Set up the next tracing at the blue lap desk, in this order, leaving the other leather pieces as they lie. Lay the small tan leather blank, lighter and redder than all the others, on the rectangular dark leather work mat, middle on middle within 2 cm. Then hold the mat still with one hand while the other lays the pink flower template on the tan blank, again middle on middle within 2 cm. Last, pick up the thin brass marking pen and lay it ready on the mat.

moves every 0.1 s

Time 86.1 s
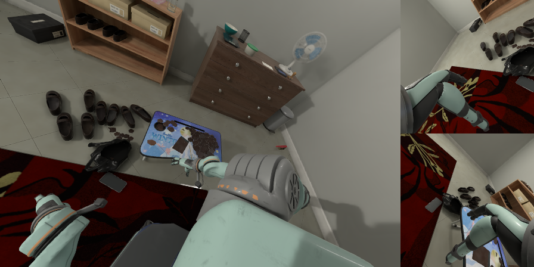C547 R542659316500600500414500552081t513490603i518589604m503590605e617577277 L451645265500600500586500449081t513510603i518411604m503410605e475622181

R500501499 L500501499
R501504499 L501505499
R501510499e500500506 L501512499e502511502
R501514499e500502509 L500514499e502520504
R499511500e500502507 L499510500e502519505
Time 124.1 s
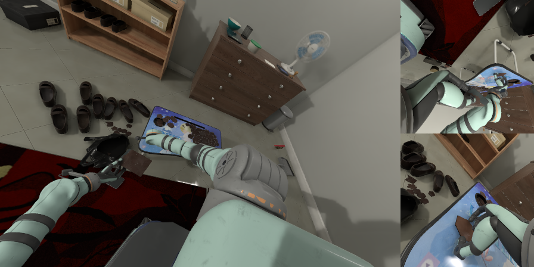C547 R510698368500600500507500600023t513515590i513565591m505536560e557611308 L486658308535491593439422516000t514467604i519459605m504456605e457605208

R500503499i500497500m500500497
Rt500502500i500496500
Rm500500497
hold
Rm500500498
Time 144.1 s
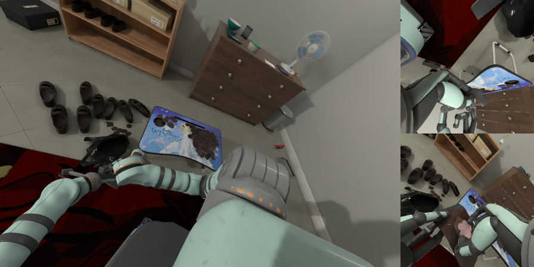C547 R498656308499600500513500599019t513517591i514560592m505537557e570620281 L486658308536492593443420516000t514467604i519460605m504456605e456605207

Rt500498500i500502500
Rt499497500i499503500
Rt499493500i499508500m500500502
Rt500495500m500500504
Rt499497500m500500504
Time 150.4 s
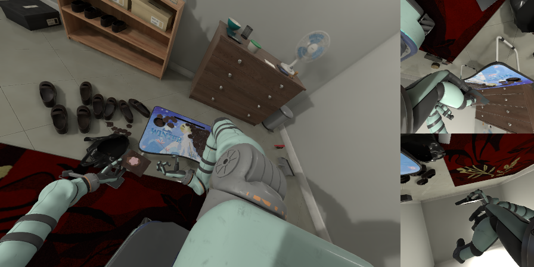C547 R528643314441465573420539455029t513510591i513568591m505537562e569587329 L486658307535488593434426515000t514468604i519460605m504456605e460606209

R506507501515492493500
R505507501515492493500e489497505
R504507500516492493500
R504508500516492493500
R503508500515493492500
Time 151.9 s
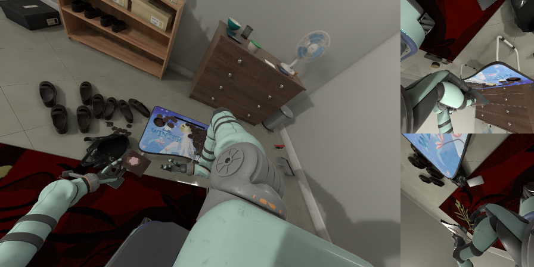C547 R528653312405469504468595493029t513510591i513568591m505537562e564580334 L486658307534488593434426515000t514468604i519460605m504456605e460606208

R494506498515494491500e499487506
R493507498510496493500e499491504
R492507498506498496500e499495502
hold
R499502499501499500500
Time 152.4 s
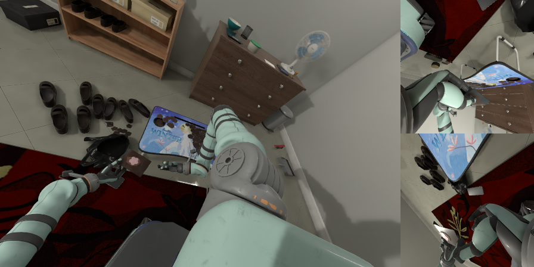C547 R525657311402479493478597507029t513510591i513568591m505537562e564578335 L486658307534488593434426515000t514468604i519460605m504456605e460606208

hold
Lt504484494m500505497
hold
Rt500499503i500502505m500500504
Rt501494509i501509511m499504519
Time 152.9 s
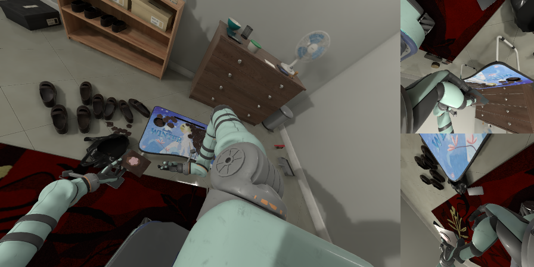C547 R525657311403479492478597507030t513510591i513569592m505536563e564578335 L486658307534488593434426515000t514468604i519460605m503457604e460606208

Rt501486512i502516513m498524537
Rt499482510i503515509m498544538
Rt500486505i504511503m499545525
Ri503505500m500530510
Rt500496499m500518500
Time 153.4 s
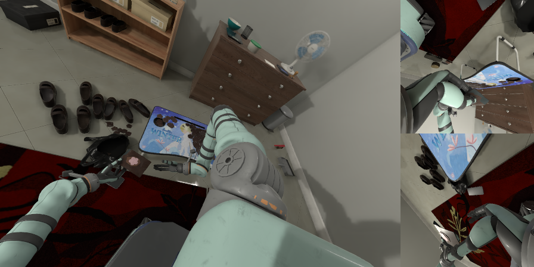C547 R525657311403479493478597507081t514491604i517588604m503581606e564578335 L486658307534488593434426515000t514468604i519460605m503457604e460606208

Rm500509499
hold
hold
hold
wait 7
Lt502484494
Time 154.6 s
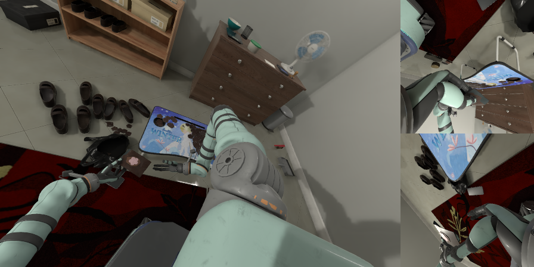C547 R525657311403479493478597507081t513489603i517589604m503590605e564578335 L486658307534488593434426515000t514468604i519460605m503457604e460606208

hold
hold
hold
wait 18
R497500499t499510501i500492501m500494500
R494500498
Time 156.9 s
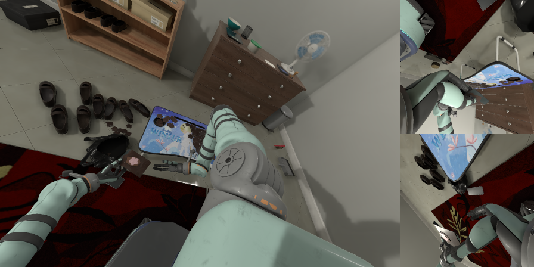C547 R524657311403479493478597507081t513491603i517588605m503589605e563578335 L486658307534488593434426515000t514468604i519460605m503457604e460606208

R492500498i500493501
R490500498t500507500i500495500m500494500
R489500498t500507500i500495500m500494500
R489500498t500507500
R488500498t500507500i500495500m500495500
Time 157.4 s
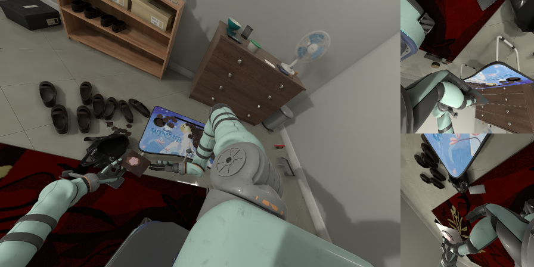C547 R519656310403479493478597507062t513504604i517577605m503579605e561578336 L486658307534488593434426515000t514468604i519460605m503457604e460606208

R488500498t500507500i500495500m500495500 Lt503483493i497513494
R489500498t500506500i500495500m500495500
R490499498t500505500i501495500m500495500
R491500498t500504500i501495500m500495500
R492500498t500504500i500495500m500495500
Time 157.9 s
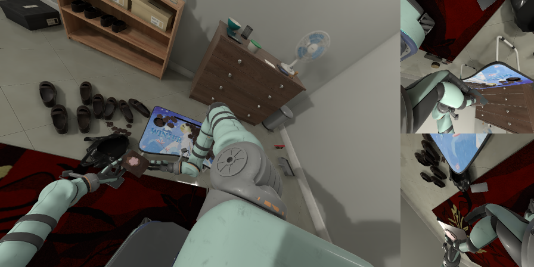C547 R513656309403479493478597507047t513512604i518570605m503572605e559577336 L486658307534488593434426515000t514468604i518460605m503457604e460606208

R493500499t500504500i500495500m500495500
R494500499i500495500m500495500
R495501499t500503500i500495500m500495500
R497501499t500503500i500495500m500495500
R498500499t500503500i500495500m500495500
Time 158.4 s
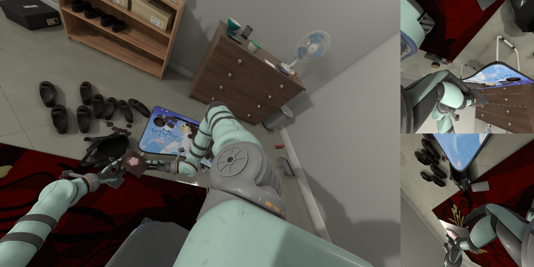C547 R510656309403479493478597507035t513516604i518563605m503565605e557578336 L486658307534488593434426515000t514468604i518460605m503457604e460606208

Rt500503500i500495500m500495500
Rt500503500i500495500m500495500
Rt500503500i500495500m500495500
Rt500503500i500495500m500495500
Rt500503500i500495500m500495500
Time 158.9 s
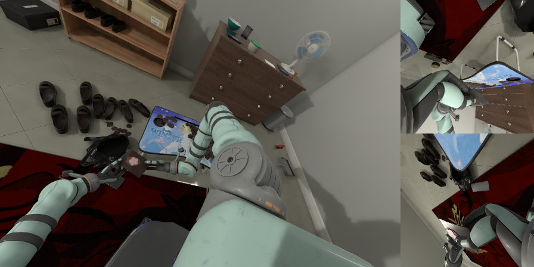C547 R510656309403479493478597507024t513520604i518555605m504557605e557577336 L486658307534488593434426515000t514468604i518460605m503457604e460606208

Rt500504500i500495500m500495500
Rt500504500i500495500m500495500
Rt500504500i500495500m500495500
Rt500504500i500495500m500495500
Rt500504500i500494500m500495500
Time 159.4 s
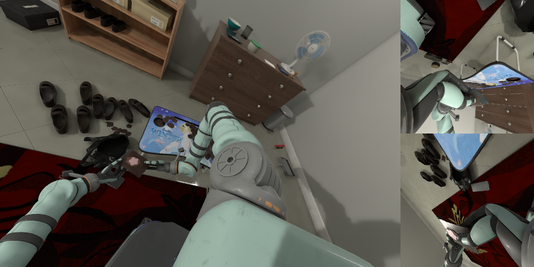C547 R510656309403479493478597507011t513525604i518548606m504550605e557577336 L486658307534488593434426515000t514468604i518460605m503457604e460606208

Rt500504500i500494500m500495500
Rt500504500i500495500m500495500
Rt500504500m500495500
Rt500504500m500496500 Li498513494m500503498
Rt500505500
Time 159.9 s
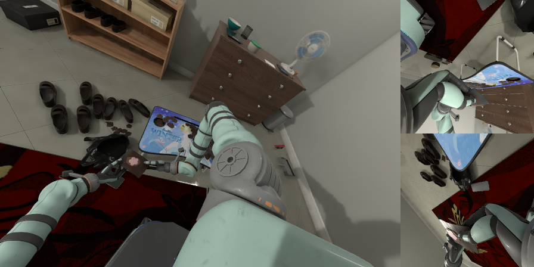C547 R510656309403479493478597507000t513530605i518543606m504543605e557577336 L486658307534488593434426515000t514468604i518459605m503457604e460606208

Rt500505498i499494498m500499499
Rt501511496i499489496m500497498
Rt502516493i498486494m500495497
hold
Rt502517493i497487494m501494497
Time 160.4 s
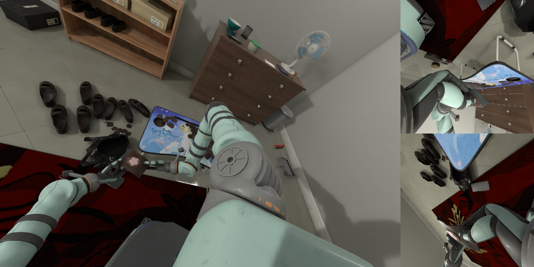C547 R509656309403479493478597507000t513532604i520540605m503542605e557577336 L486658307535488593434426515000t513467604i518460605m503456604e460606208

Ri496488494
hold
hold
hold
L499501500499500502500
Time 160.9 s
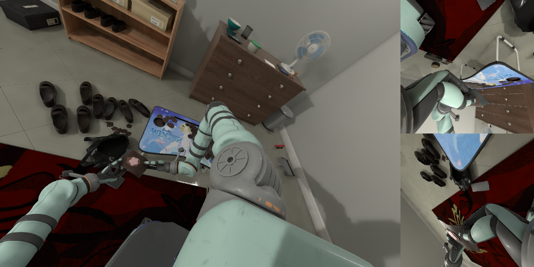C547 R509656309403479493478597507000t513532604i518540605m504541604e557577336 L486658307535488593434426515000t513467604i518460605m503456604e460606208

R501502499499500501500 L499500500499500504500
R501502499499500503500 L499499500499500506500
R500502500499500503500 L499498500499500508500
R500503500499500503500 L499499499498500509500
R500503499499500504500 L499498499498500510500
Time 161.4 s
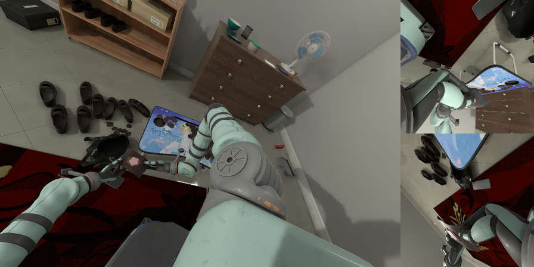C547 R509656309404475493474596505000t513532604i518540605m505541605e558579335 L485658307536495593444419517000t513467604i518460605m503456604e454604207

R500503499498500504500 L499497500498500510500
R500502499498501504500 L499497500497500511500
R500503499498501504500 L499497500497501511500
R500503499498500504500 L499498499498501510500
R500503500499500504500 L500498500498501509500
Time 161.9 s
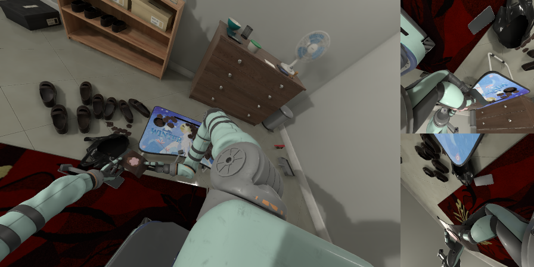C547 R509657309406467495467594501000t513532604i518540605m505541604e558583333 L485656307536506593461410521000t513467604i518460605m503456604e445595211

R500502500499500503500 L500498500498500508500
R500502499499500503500 L500498500499500507500
L500499500499501505500
L500500500499500503500e498481513
Le499486509
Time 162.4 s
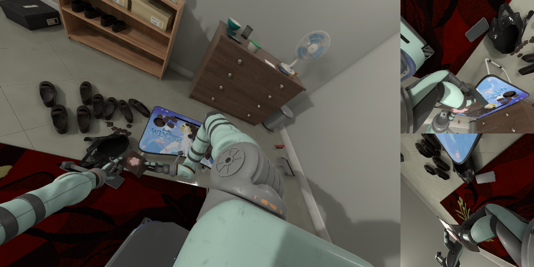C547 R509658309407463495463593500000t513532604i518541605m505541604e559585332 L485655307535512593471407523000t513467604i518460605m503456604e442583219

hold
hold
hold
Rt502518493m499496498 Lt501491497i499507497m501502499
Lt499500500i500499500m500501500
Lt500501500m500499500
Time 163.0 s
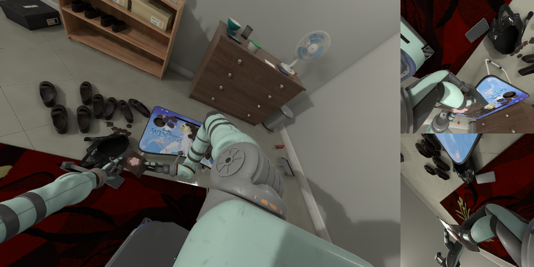C547 R509658309407463495463593500000t513532604i518541605m503541605e559585332 L485655307535512593472407523000t513468604i519459605m504456604e442582220

Lt500502500i500499501m499498500
Lt500502500i500499501m500497500
Lt500502500i500498501m500497500
Lt500508500i499489500m500491500
Lt500513500i500487500m500487501
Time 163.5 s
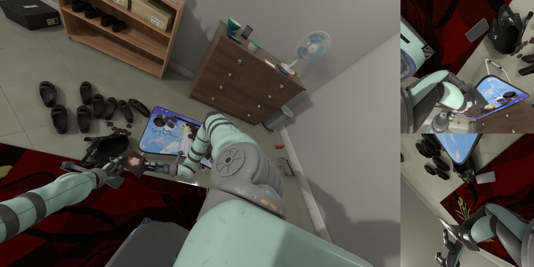C547 R509658309407463495463593500000t513532604i518541605m503542605e559585332 L485655307535512593472407523006t513472605i519455606m503451604e442582220

Lt500510500i499485500m500489501
Lt500505500i499490500
hold
Li500498499
hold
hold
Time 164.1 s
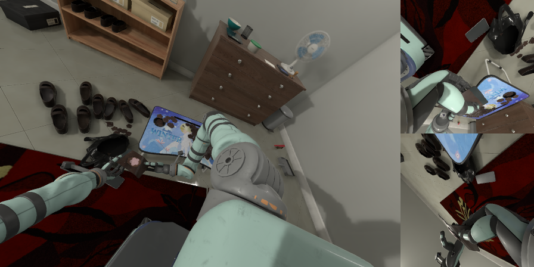C547 R509658309407463495463593500000t513532604i518541605m503542605e559585332 L485655307535512593472407523028t513481605i518441605m503441605e442582220

hold
hold
R502501502500501501500 L498500494t500505500i500495500m500495500
R504501505 L495499489t500511500i500489500m500489500
R507503508501504503500 L492497483
R510504511502507505500 L491497478
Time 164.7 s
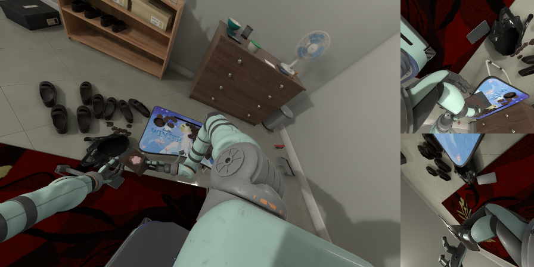C547 R511658311408461498460592502000t513532604i518541605m503542605e560586331 L483655303535512593472407523044t513489605i518432605m503432606e439579219

R512505511503511505500 L489496476502501502500e481481494
R514507511502515504500 L488495474504501505500e482478494
R516508511501517502500 L487495473506501508500e485475498
R516508511500518501500 L486495474508501510500
R516508511500519500500 L486495474509500511500
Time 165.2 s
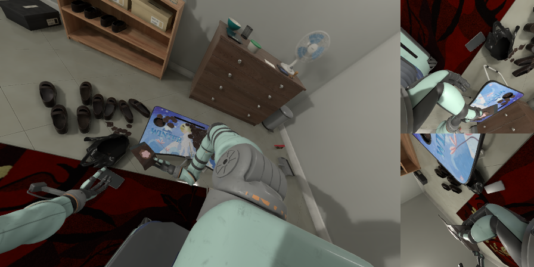C547 R519661318413455521457589516000t513532604i518541605m503542605e568593325 L476652289535508593483403515049t513492605i518430605m503430606e431568217

R516509511500519500500e510506491 L485494474509500511500e487487491
R516510509500518500500 L487495477508501510500e486494486
R515510509500518500500 L488496481507501508500e487497485
R515510509500519500500 L491497485505500505500e488498485
R515510509500519500500 L494497490503500503500e491499487
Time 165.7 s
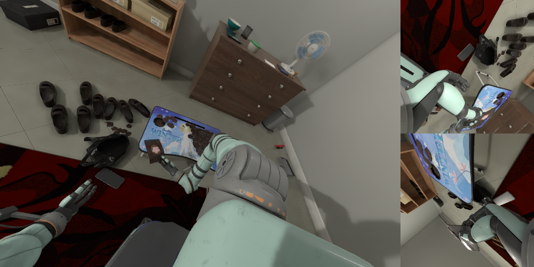C547 R528666325426455549465589530000t513532604i518541605m503542605e574599318 L469648278534501594499400502049t513492605i518430605m503430606e424566211

R515511509500518500500 L498499495
R515512509500518499500 L499500498
R514513508500518499500
R513512508500518500500
R514512508499518500500
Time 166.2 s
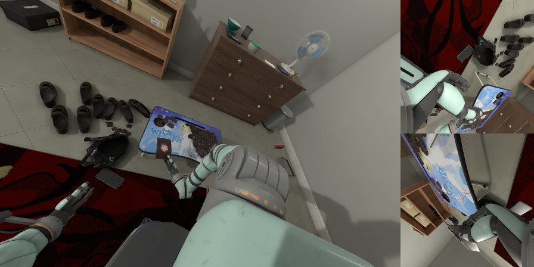C547 R536672331446455571478589540000t513532604i518541605m503542605e577605310 L468648276535501594500400501049t513492605i518430605m503430606e423566209

R514513508499519500500
R513515508500519500500
R513515508500518500500
R512515508500518500500
R512516508500518500500
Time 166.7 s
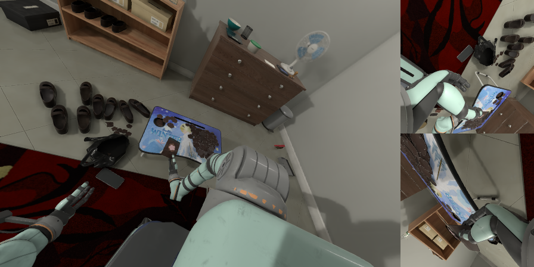C547 R545679336474455585493589545000t513532604i518541605m503542605e575612301 L468648276535501594500400501049t513492605i518430605m503430606e423566209

R511517507500518500500
R510518506499516500500
R509517506499511500500
R508516505500506500500
R506514504
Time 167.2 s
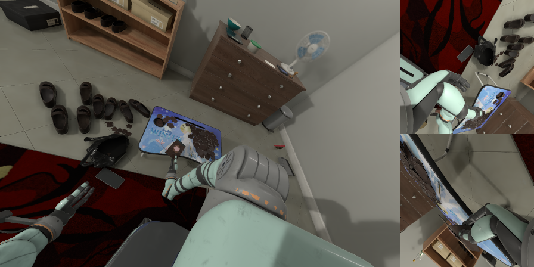C547 R551688340495454589504589546000t513532604i518541605m503542605e566618292 L468648276535501594500400501049t513492605i518430605m503430606e423566209

R505513503
R503510502
R502508501
R501506500
hold
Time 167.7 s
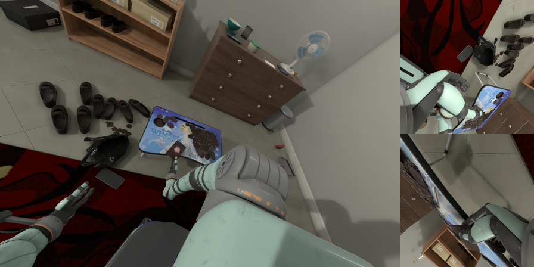C547 R553692341495455589504589546000t513532604i518541605m503542605e560621288 L468648276535501594500400501049t513492605i518430605m503430606e423566209

hold
hold
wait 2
R500504500
hold
hold
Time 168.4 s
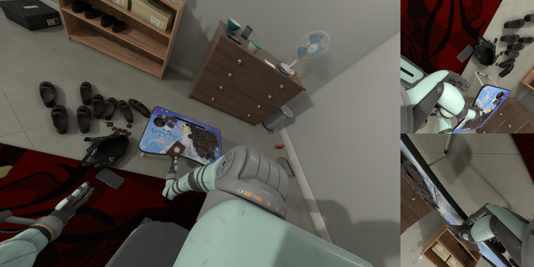C547 R553692341495455589504589545000t513532604i518541605m503542605e560621288 L468648276535501594500400501049t513492605i518430605m503430606e423566209

hold
R501505500499500501500
R501507501
R500509501499500501500
R500509500499499501500
